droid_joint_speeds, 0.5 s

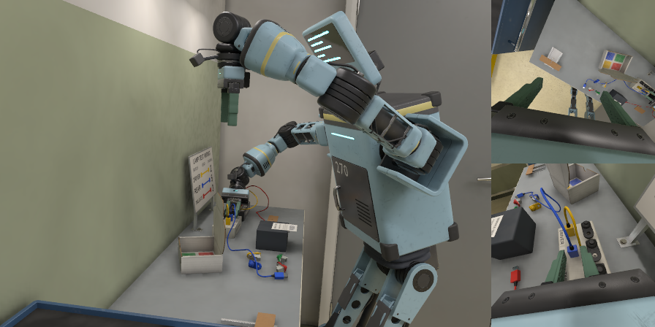R joints 89 78 -111 94 -22 41 -108, 417 -365 67, 27 76 -59, 94 -34 0, 28. L joints 131 29 -83 65 -77 116 -140, 538 234 486, 0 0 -100, 0 -100 0, 110. Torso joints 479. Base. Camera 688 1216 542, -20 -97 -16, -98 19 5

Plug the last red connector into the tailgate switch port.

[0.26, 0.33, 0.09, 0.23, -0.38, 0.29, 1.24, 0.75, 0.00, 0.00, 0.00, 0.00, 0.00, 0.00, 0.00, 0.00, 0.000, 0.000, 0.000, 0.000]
